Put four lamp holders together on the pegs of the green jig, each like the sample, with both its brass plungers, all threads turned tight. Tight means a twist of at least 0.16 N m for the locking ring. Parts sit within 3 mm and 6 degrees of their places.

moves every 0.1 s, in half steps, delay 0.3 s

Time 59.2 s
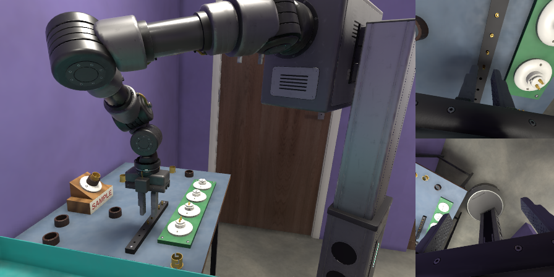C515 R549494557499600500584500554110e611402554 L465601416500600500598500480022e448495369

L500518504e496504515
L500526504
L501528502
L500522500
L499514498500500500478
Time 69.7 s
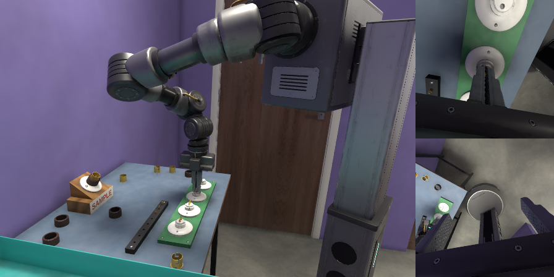C515 R549494557499600500584500554110e611402554 L497602458500600500598500480003e450508427

hold
hold
L502496499
L501484497
L497472497
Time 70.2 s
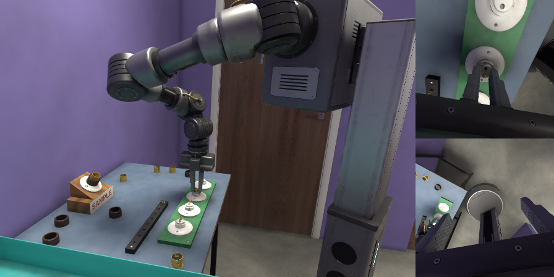C515 R549494557499600500584500554110e611402554 L497602458500600500598500480015e450508427

L486466488
L472472475500500500507
L449484452
L429494432e473470396
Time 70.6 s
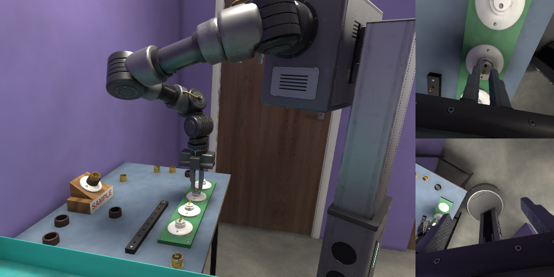C515 R549494557499600500584500554110e611402554 L497599457500600500598500480015e450507427

L418498420
L414502417
L418514420
L427526431
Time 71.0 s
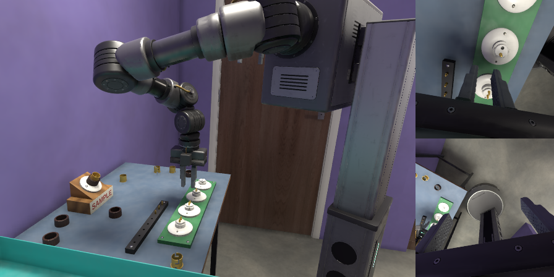C515 R549494557499600500584500554110e611402555 L488595449500600500598500480022e445501414

L448530451
L467526469
L485516485
L494506496
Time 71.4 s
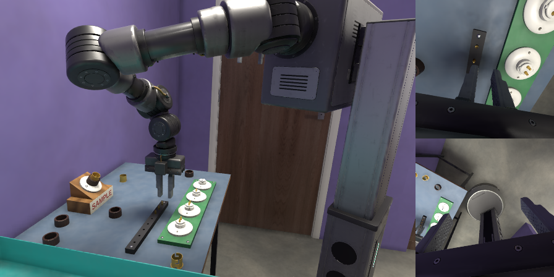C515 R549494557499600500584500554110e611402555 L472598434500600500598500480022e444498389

hold
hold
L500508500
L499518503
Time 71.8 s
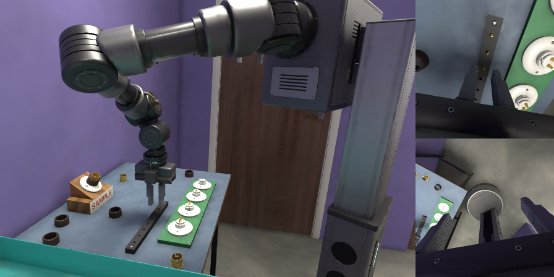C515 R549494557499600500584500554110e611402554 L467601430500600500598500480022e445498383

L499526503
L501528502
L500522500
L502514499500500500478
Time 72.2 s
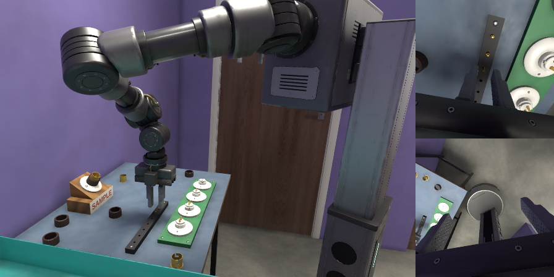C515 R549494557499600500584500554110e611402554 L467604430500600500598500480022e445499384

hold
hold
hold
L500496500
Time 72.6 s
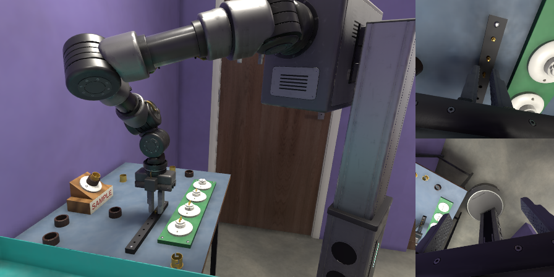C515 R549494557499600500584500554110e611402554 L467608430500600500598500480011e445502385

L500484500
L501466502e494476501
L509442511e490466507
L522424521e487460521
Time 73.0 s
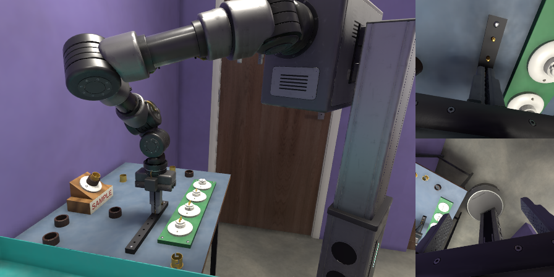C515 R549494557499600500584500554110e611402554 L467607430500600500598500480003e445502385

L542432543e486474554
L561454561e489492590
L577480578e496510628
L585492585
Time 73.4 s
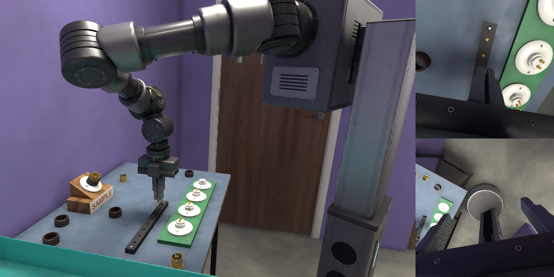C515 R549494557500600500584500554110e611402554 L470595433500600500598500480003e444496386

L587500586
L584502583e530514644
L567512565e530502620
L548524545e528508584
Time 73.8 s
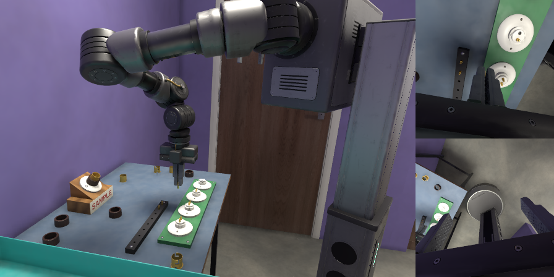C515 R549494557500600500584500554110e611402554 L485591448500600500598500480003e443497407

L526530524
L510530509
L501518502
L499508498
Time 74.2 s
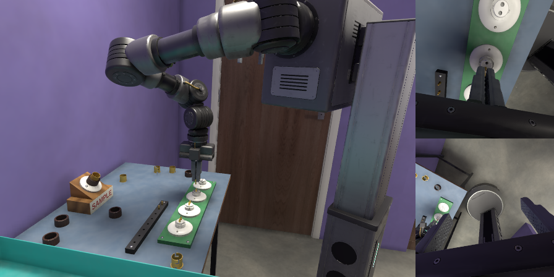C515 R549494557499600500584500554110e611402554 L497594460500600499598500480003e449499431

L500500500
hold
hold
hold
